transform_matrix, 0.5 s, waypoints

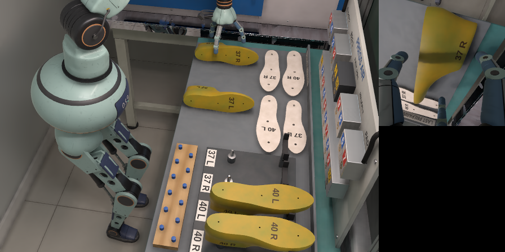R 385 365 76, 6 -14 -99, 27 95 -12, 142, tips 0 -80 146, 69 40 147, -69 40 146. Base. Camera 484 -1076 1137, -11 67 -74, 99 17 0
matrix: -0.960 0.273 0.058 0.385 0.262 0.955 -0.141 0.365 -0.094 -0.120 -0.988 0.076; gripper: 0.142; thumb: 0.000 -0.080 0.146; index: 0.069 0.040 0.147; middle: -0.069 0.040 0.146
base: 0.000 0.000 0.000

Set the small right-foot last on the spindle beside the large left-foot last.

matrix: -0.960 0.273 0.061 0.388 0.263 0.955 -0.140 0.359 -0.096 -0.118 -0.988 0.040; gripper: 0.127; thumb: 0.000 -0.073 0.147; index: 0.061 0.036 0.147; middle: -0.061 0.034 0.147
